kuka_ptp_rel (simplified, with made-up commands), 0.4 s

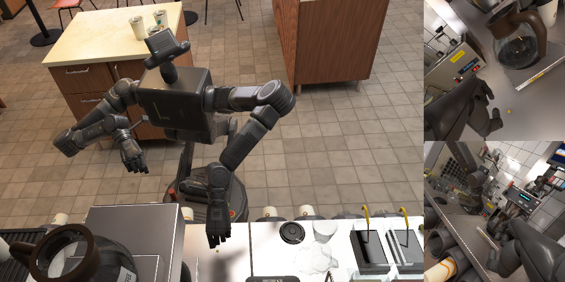R joints 78 36 -56 137 43 -70 51, 421 16 172, 34 39 -86, 63 58 51, 12, tips 17 28 107, 18 66 108, 6 43 75, -10 40 66, -21 39 59. L joints -34 135 31 104 -101 43 -107, 575 305 90, 3 -4 -100, -98 -22 -2, 11, tips 17 -29 106, 17 -65 108, 6 -43 74, -10 -40 66, -22 -39 60. Torso joints 198. Camera 1057 552 1071, -65 -27 -71, -27 96 -12

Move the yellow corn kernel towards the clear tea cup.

R: PTP_REL {A1 0.19, A2 0.04, A3 -0.66, A4 1.01, A5 -0.60, A6 -1.10, A7 -0.32}
R: GRIP(12.0)
L: PTP_REL {A1 -1.82, A2 0.91, A3 0.54, A4 -1.49, A5 0.72, A6 -0.02, A7 -2.64}
L: GRIP(10.6)
